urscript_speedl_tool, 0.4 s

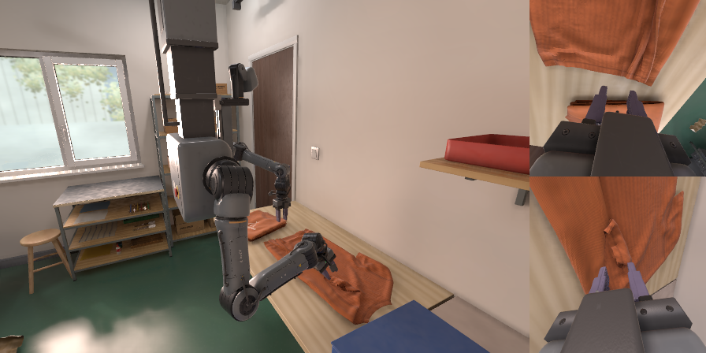R 266 690 934, 44 85 28, 72 -52 46, 36. L 88 645 1373, 0 100 -1, -84 -1 -54, 38. Base. Camera 1587, 0 27 96, 100 2 0

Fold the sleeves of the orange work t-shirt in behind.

speedl(in_tool([0.016, -0.046, 0.048, -0.41, 0.00, 0.00]), a=5) # right
rq_move(158) # right
speedl(in_tool([0.000, 0.000, 0.000, 0.00, 0.00, 0.00]), a=5) # left
rq_move(152) # left
set_base([0.000, 0.000, 0.000])
